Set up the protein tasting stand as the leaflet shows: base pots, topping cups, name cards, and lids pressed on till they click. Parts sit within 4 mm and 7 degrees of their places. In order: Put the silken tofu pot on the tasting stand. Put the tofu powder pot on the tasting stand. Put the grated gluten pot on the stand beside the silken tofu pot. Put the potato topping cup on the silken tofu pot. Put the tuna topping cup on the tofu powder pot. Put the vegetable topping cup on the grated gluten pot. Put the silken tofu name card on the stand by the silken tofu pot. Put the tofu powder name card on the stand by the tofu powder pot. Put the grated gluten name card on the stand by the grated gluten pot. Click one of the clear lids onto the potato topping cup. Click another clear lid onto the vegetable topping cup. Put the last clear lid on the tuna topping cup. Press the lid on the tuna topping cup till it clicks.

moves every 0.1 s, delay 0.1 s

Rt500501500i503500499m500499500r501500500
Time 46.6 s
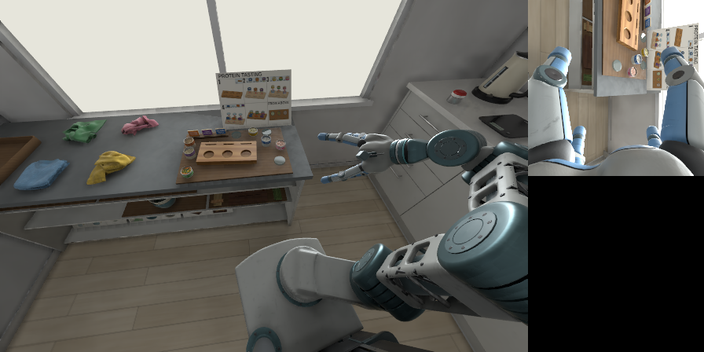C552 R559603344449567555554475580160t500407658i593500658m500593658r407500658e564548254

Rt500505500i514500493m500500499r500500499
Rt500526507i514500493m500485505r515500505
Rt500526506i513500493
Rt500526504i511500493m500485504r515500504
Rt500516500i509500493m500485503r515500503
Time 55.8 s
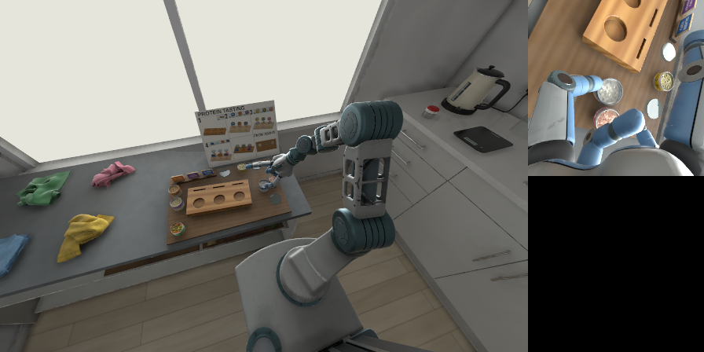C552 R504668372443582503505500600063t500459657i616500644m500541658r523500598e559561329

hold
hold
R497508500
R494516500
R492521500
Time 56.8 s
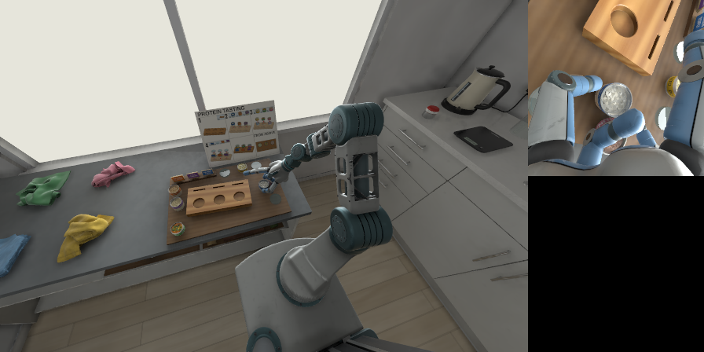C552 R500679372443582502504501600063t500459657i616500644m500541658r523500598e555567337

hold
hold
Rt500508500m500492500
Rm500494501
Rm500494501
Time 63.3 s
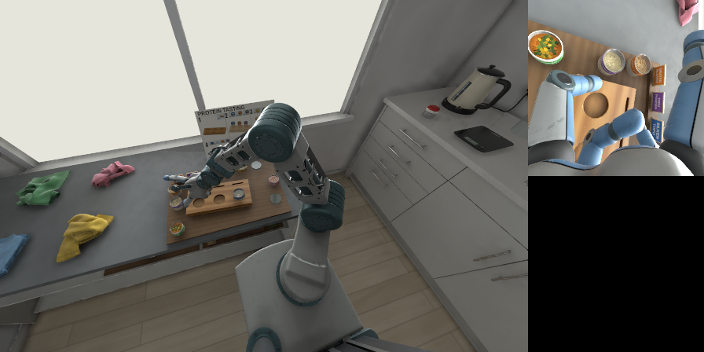C552 R417664347440578518528500596063t500459657i616500644m500541657r523500598e506560320

R463508497
R474510498501501502500
R488506500
R496502500
hold
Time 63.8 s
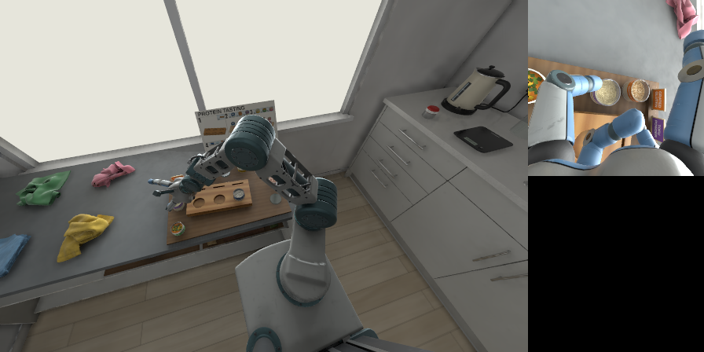C552 R403668346439577519529500596063t500459657i616500644m500541657r523500598e492567320

hold
R499507498
R498515496
R495521497
R492521500
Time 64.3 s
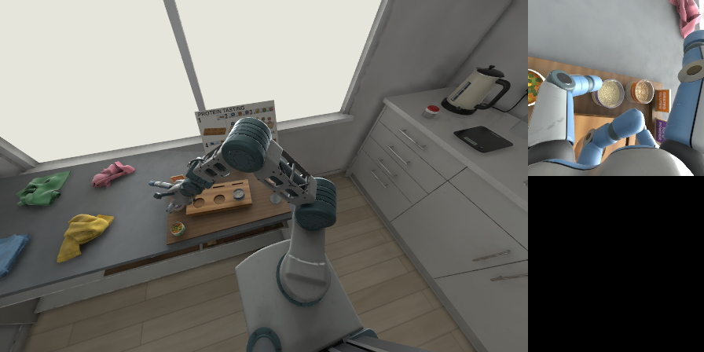C552 R402672345438577519529500596063t500459657i616500644m500541657r523500598e490569320

R493519502
R496515502
R498508500
hold
hold
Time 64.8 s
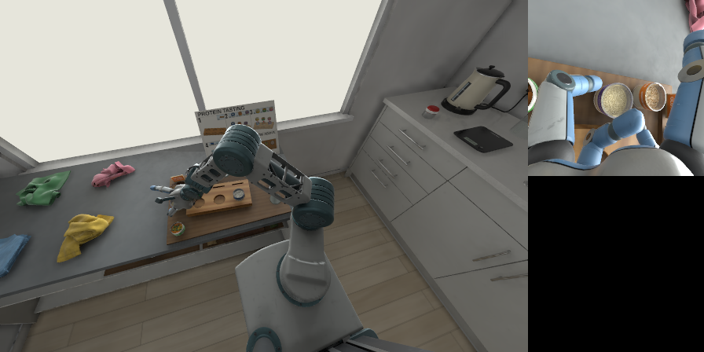C552 R399680345438577519529500596063t500459657i616500644m500541657r523500598e484574321

hold
Rt500508500m500494501
hold
Rm500493501
Rm500492500
Rt500502501m500491499
Rt500503501m500491499
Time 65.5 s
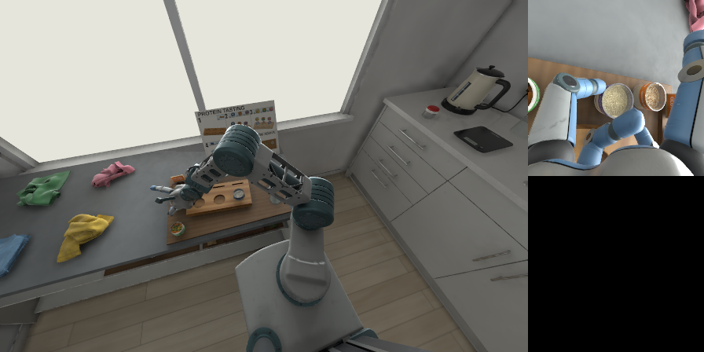C552 R399680345438576519529500596049t500466657i616500644m500534659r523500598e484574321

Rt500504501m500490498
Rt500506499m500489497
Rt500508498m500487496
Rt500509496m500486495
Rt500510494
hold
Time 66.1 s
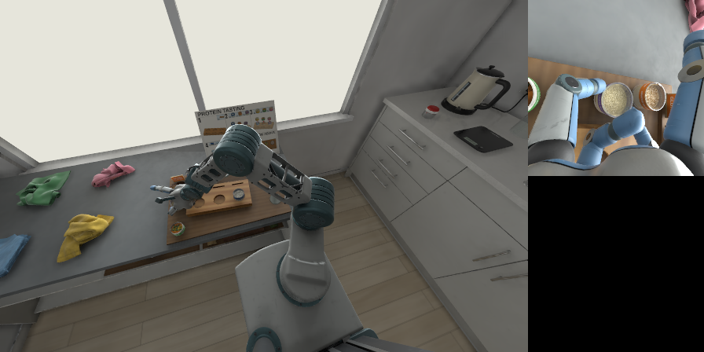C552 R399679345438576519529500596046t500466659i616500644m500532659r523500598e484574321

R500498500
R502488500
R507477501
R522473501500501500500
R538476501500502499500
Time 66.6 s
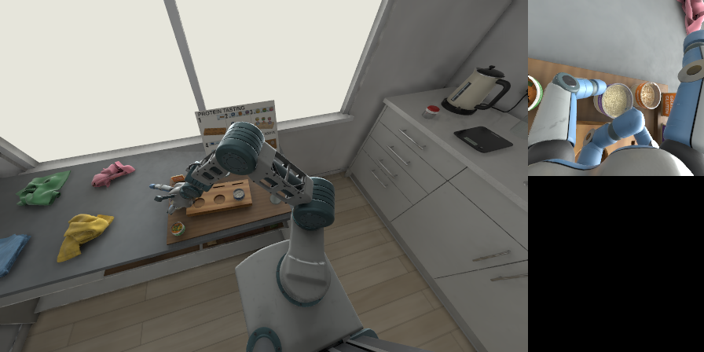C552 R400675345438576519529500596046t500467656i616500644m500532659r523500598e487571321

R547483502500503500500
R547492502
R536503501499501499500
R522510501499501499500
R510510501
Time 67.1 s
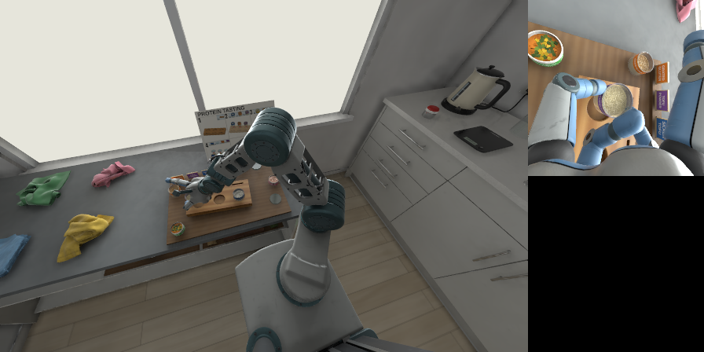C552 R422669346439577521533500595046t500467656i616500644m500532659r523500598e504562319

hold
hold
hold
hold
R500502499502500500500
R501504499
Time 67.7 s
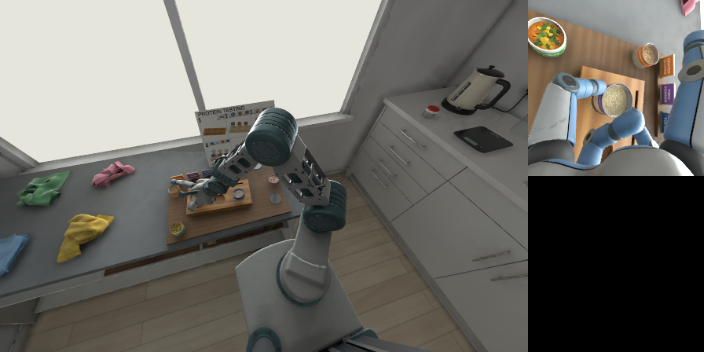C552 R424671346440577521533500594046t500467656i616500644m500532659r523500598e504562319

R501506498502500500500e500505496
R500505500e499506498
R501505500
R500506500
R500507500
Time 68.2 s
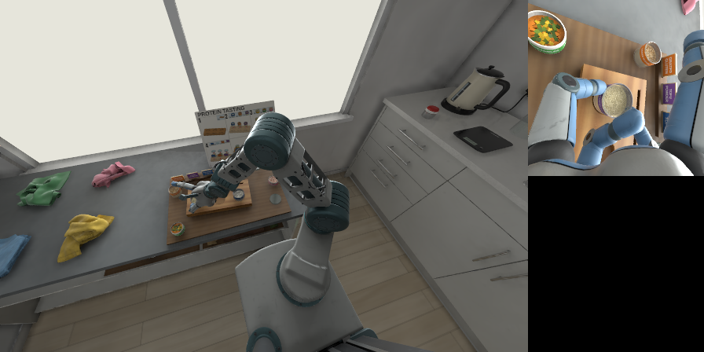C552 R424674346440576523533498594046t500467656i616500644m500532659r523500598e503565318

R500506500
R500505500
R500504500
hold
Rt500500502m500492498
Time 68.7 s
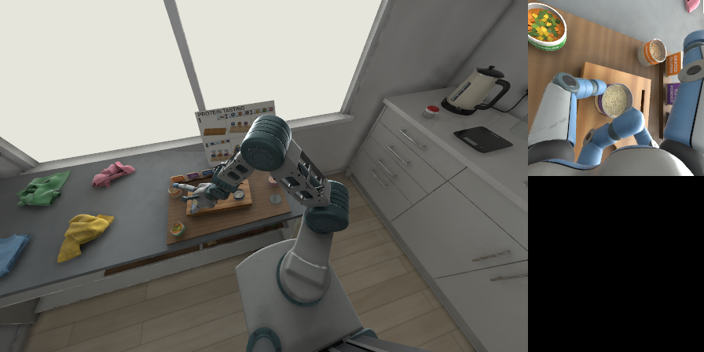C552 R424677346440576523533498594046t500467656i616500644m500532659r523500598e501566319

Rt500501503m500488496
Rt500500503m500491497
Rt500495500m500504499
Rt500494497m500506499
Rt500493496m500506499
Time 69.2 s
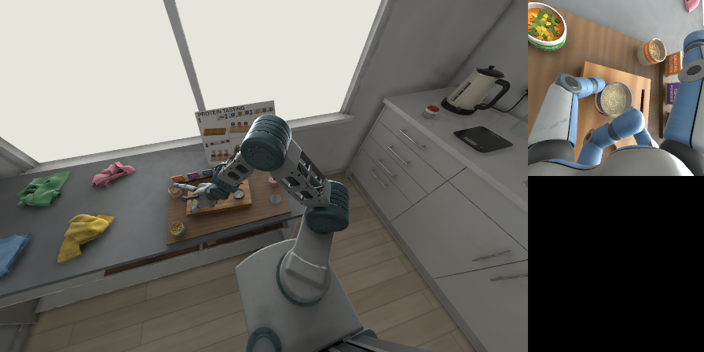C552 R424676346440576523533498594048t500464660i616500644m500531659r523500598e501566319

Rt500498497m500509500
Rt500501500m500506500
Rt500502501m500504500
Rt500500502
hold
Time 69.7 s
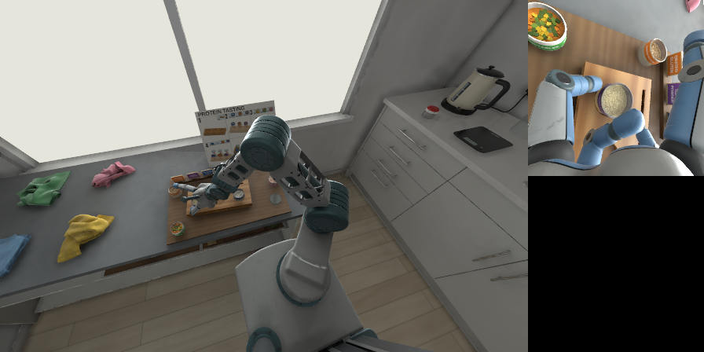C552 R424677346440576523533498594062t500460657i616500644m500541658r523500598e501566319

hold
R501498500
R504488499
R504477499
R491471506500501500500
R474474514499501500500
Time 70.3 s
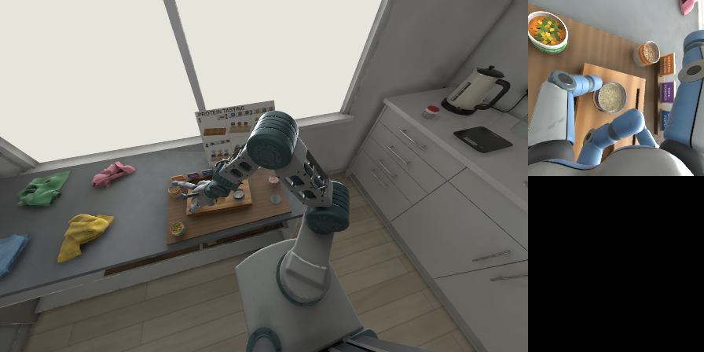C552 R425670346440576523533498594063t500459658i616500644m500541658r523500598e504563318

R460484522499501500500
R454494525499501500500
R453500525499502500500
R456504522
R466508517500501501500
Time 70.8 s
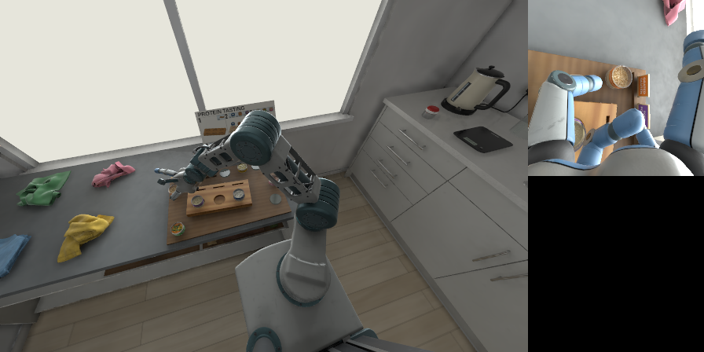C552 R401665359441577523536500593063t500459658i616500644m500541658r523500598e492568325

R477510512
R488507506
hold
hold
hold
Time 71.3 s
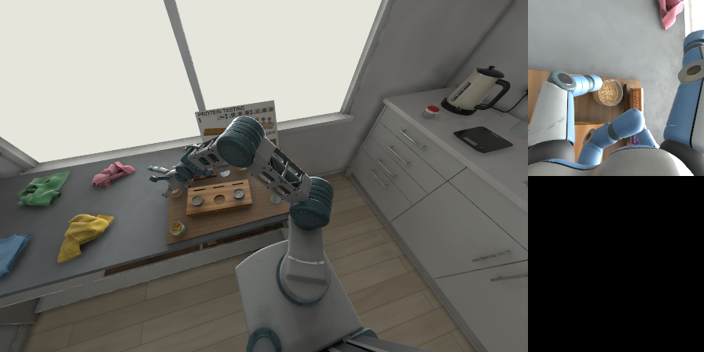C552 R395668362440577523536500593063t500459658i616500644m500541658r523500598e486572327

R498508501
R495516502
R493521503
R493521503
R494519502
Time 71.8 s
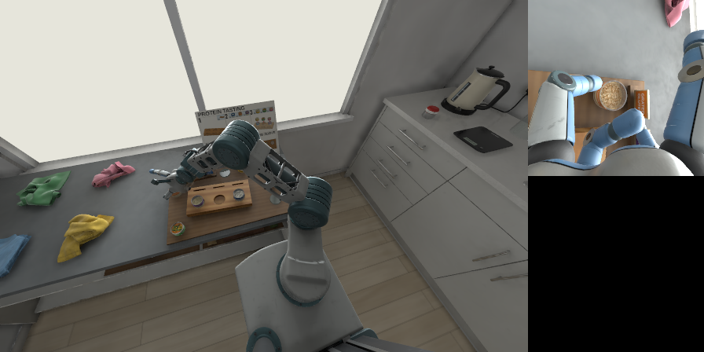C552 R392676363440577523536500593063t500459658i616500644m500541658r523500598e481577329

R495515501
R497508502
hold
hold
hold
hold
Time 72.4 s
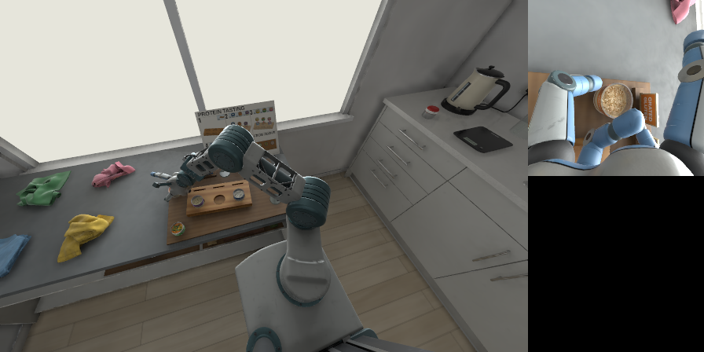C552 R391680363440577523536500593063t500459658i616500644m500541658r523500598e479580329

Rt500509500m500492500
Rm500493501
Rm500493501
Rm500492500
Rt500502499m500490499
Rm500490498
Rt500504498
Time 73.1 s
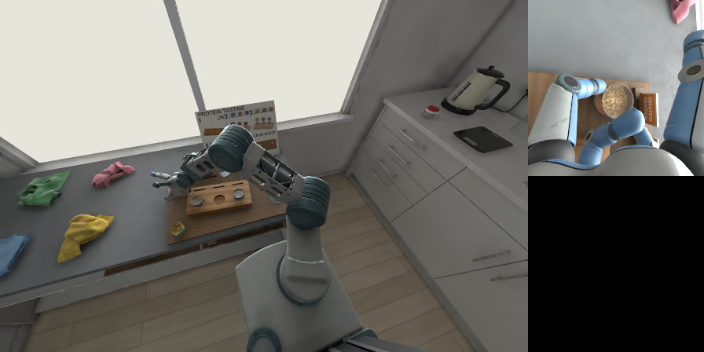C552 R391680363440577523536500593048t500466658i616500644m500533659r523500598e479580329

Rt500505498
Rt500507498
Rt500508498
hold
hold
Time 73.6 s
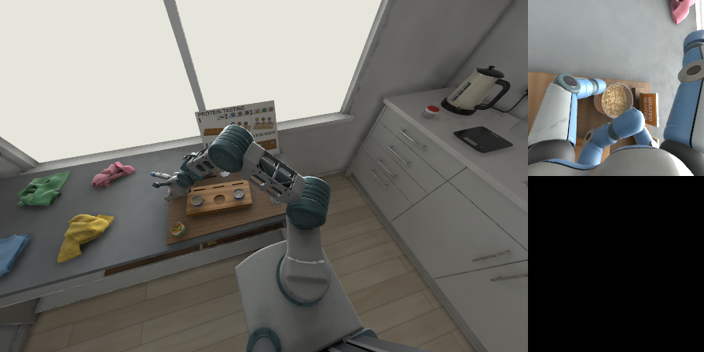C552 R391680363440577523536500593046t500467657i616500644m500532659r523500598e479580329

R500489500
R502476500
R510466498499499500500
R520464496
R533471494500498500500e537477493
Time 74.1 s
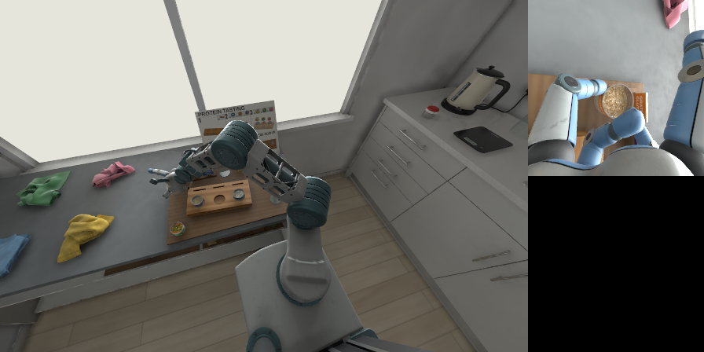C552 R392672363440577523536500593046t500468657i616500644m500533660r523500598e483575328

R543480491500497500500
R549489490
R549494489499498500500
R549499488499497500500
R550501489500497500500
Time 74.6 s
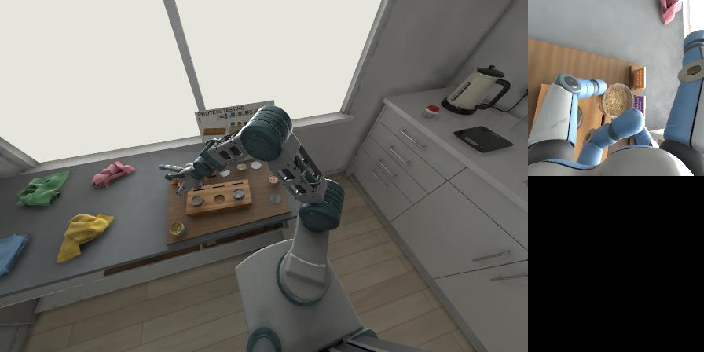C552 R414662358439576521532500595046t500468657i616500644m500533660r523500598e503563324

R551503489
R550505489500498499500
R546510490499498499500
R540515492499498500500
R526520495499498500500
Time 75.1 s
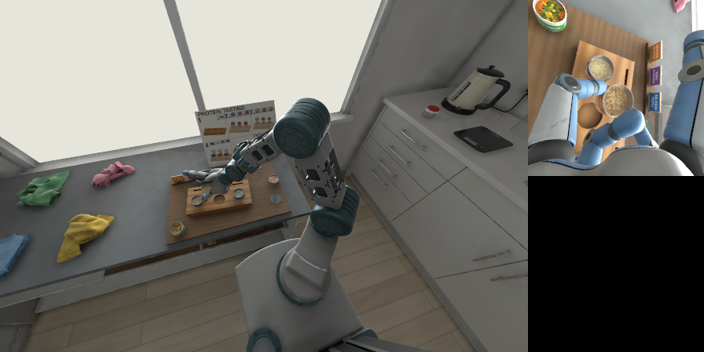C552 R440664352438576518529500596046t500468657i616500644m500533660r523500598e520557321

R513520497
R505513499
hold
hold
hold
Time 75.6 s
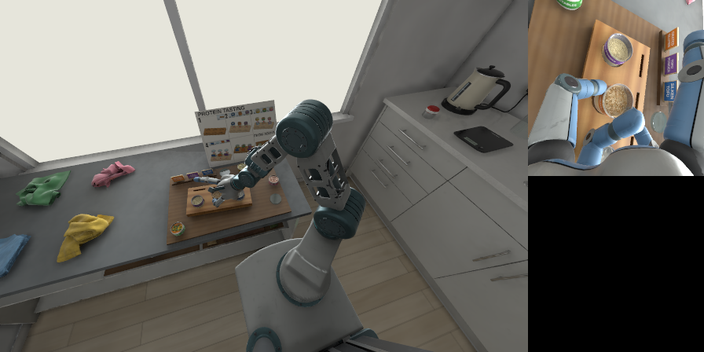C552 R448671351438576517527501596046t500468657i616500644m500533660r523500598e521559323

R499500500
hold
hold
R499500500
hold
hold
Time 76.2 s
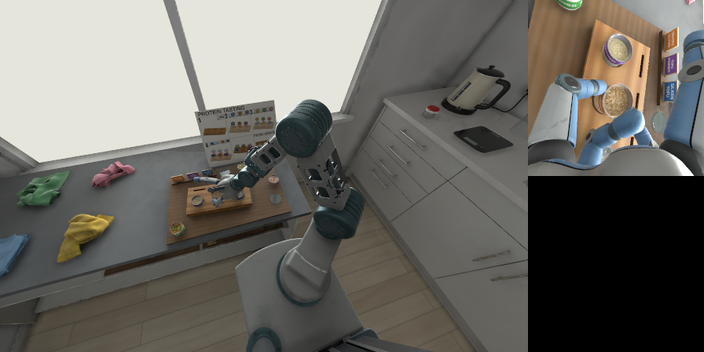C552 R447671351438576517527501596046t500468657i616500644m500533660r523500598e521559323

hold
R501501500501500500500
R501504499502500500500
R501505499
R500505499501500500500
R500506500
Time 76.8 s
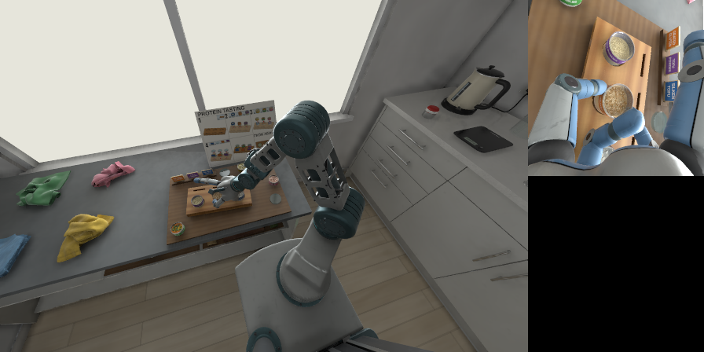C552 R448673351438576518527499596046t500468657i616500644m500533660r523500598e519560323

R500506499e498505500
R500506500
R500505500
R500505500
R500505500
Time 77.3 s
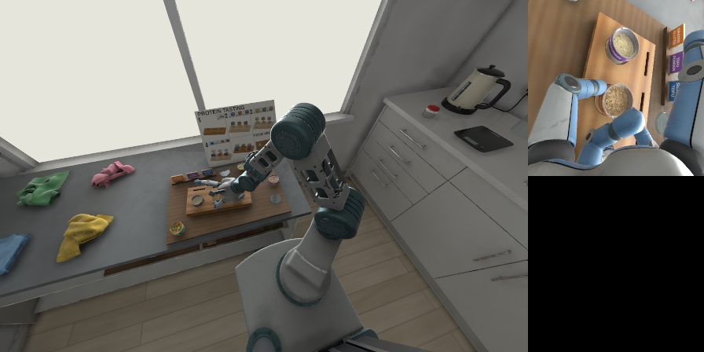C552 R447675350438576518527499596046t500468657i616500644m500533660r523500598e518562323

hold
hold
Rt500491500m500508500
Rt500487499
hold
Rt500493500m500506499
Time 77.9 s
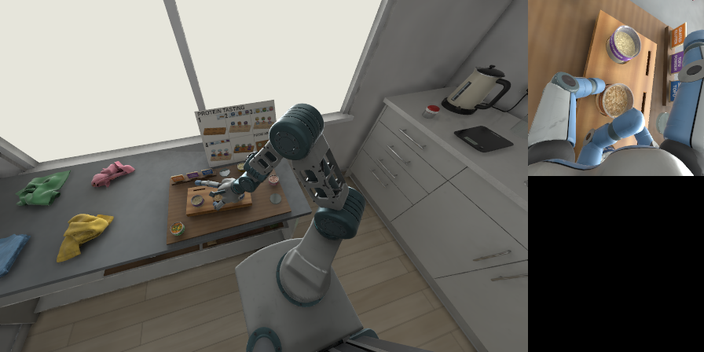C552 R448676350438576518527499596057t500461657i616500644m500537660r523500598e517562324

Rt500500501m500502499
Rt500503501m500500498
hold
hold
Rt500501500
hold
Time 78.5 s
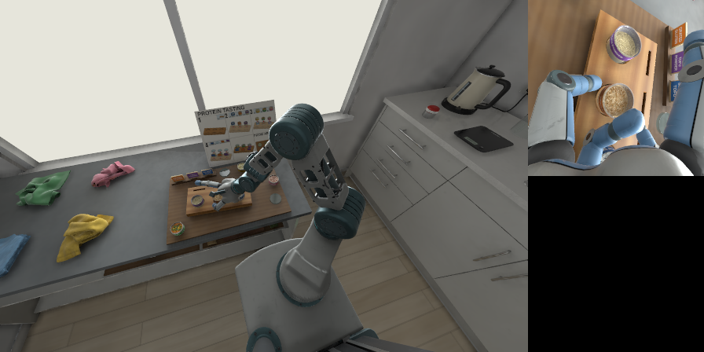C552 R448676350438576518527499596063t500458657i616500644m500541658r523500598e517562324

hold
R504489499
R509479501500501500500
R517475511500505500500
R522477524499508500500
R524484536499510500500
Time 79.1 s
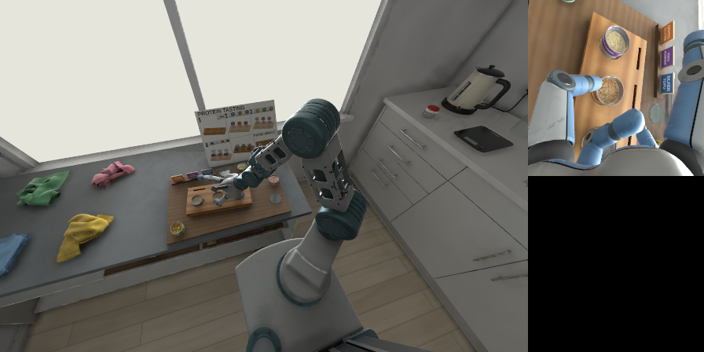C552 R453668354439576521531499595063t500459657i616500644m500541658r523500598e524558321

R524492542500510500500
R522498545500511500500
R522501546500511499500
R522503547500511499500
R521504546500511500500
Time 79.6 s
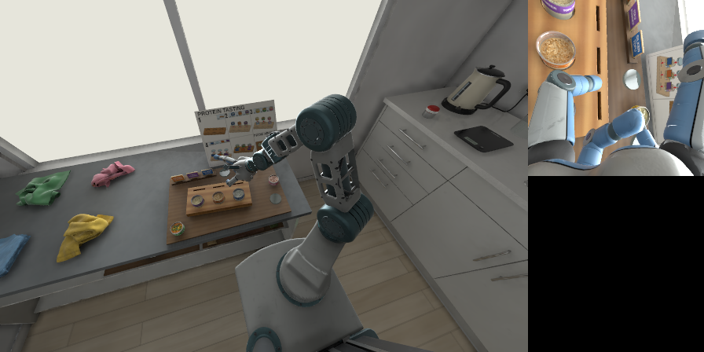C552 R466665379445577533551499586063t500459657i616500644m500541658r523500598e533558327

R519505544500511500500
R517507540500510500500
R511509531500508500500
R506510522500506500500
R502506511
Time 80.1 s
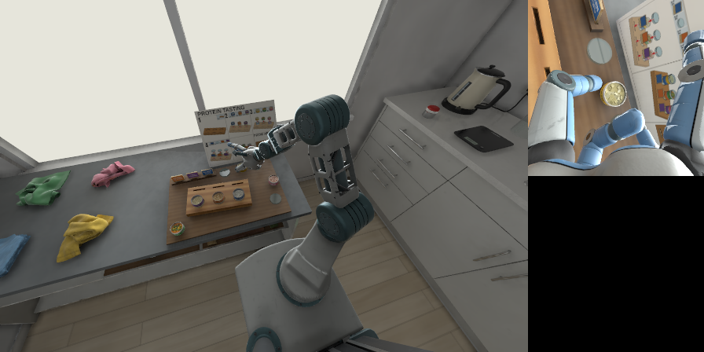C552 R473669397450577540563500578063t500459657i616500644m500541658r523500598e533562334

Re501503500
hold
hold
R498508502
R496515504501500501500
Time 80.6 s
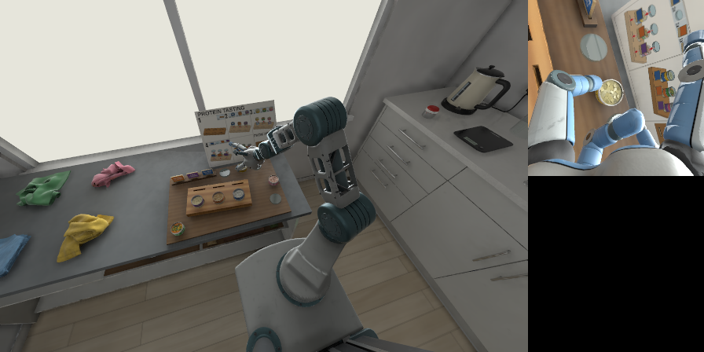C552 R474671399451577541564500577063t500459657i616500644m500541658r523500598e533564336

R494520505
R494521505
R495519504
R496514503
R497508501
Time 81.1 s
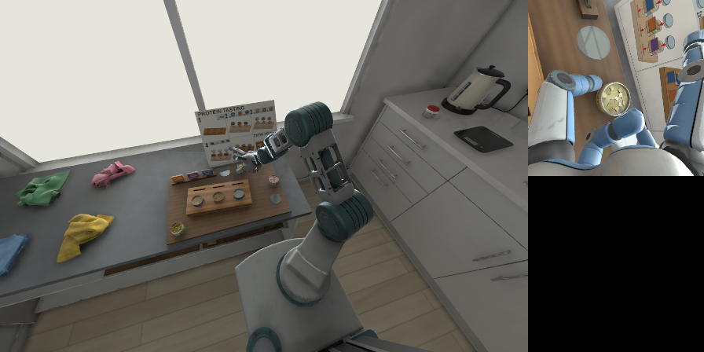C552 R471681401450576541564500577063t500459657i616500644m500541658r523500598e528571342

hold
hold
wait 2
Rt500509500m500493501
hold
Rm500493501
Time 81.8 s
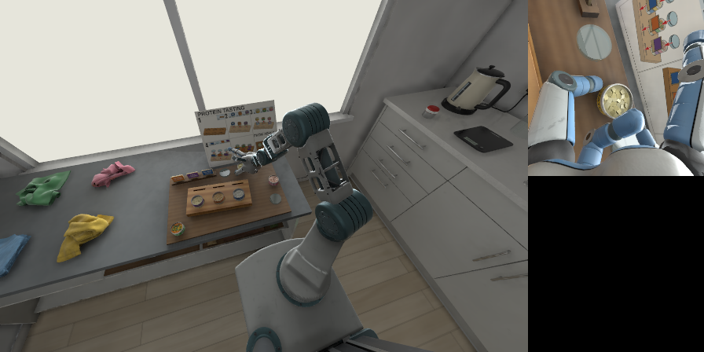C552 R470682401450576542564500577053t500465658i616500644m500537658r523500598e527572343

Rm500491499
Rt500502500m500490499
Rm500490498
Rt500504499
R500500500t500506498
Rt500508497
Rt500509497
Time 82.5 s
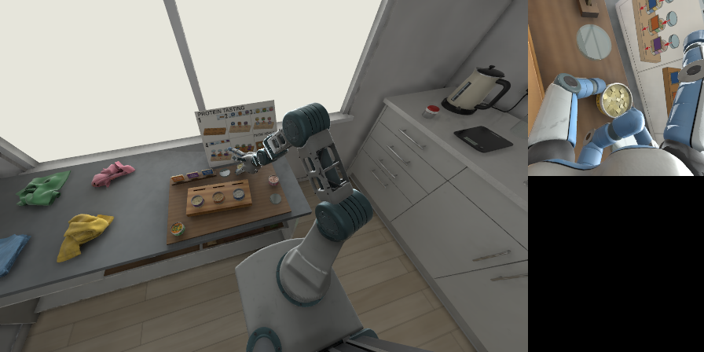C552 R470682401450576542564500577047t500466658i616500644m500532659r523500598e527572343

hold
hold
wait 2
R501500501
hold
hold
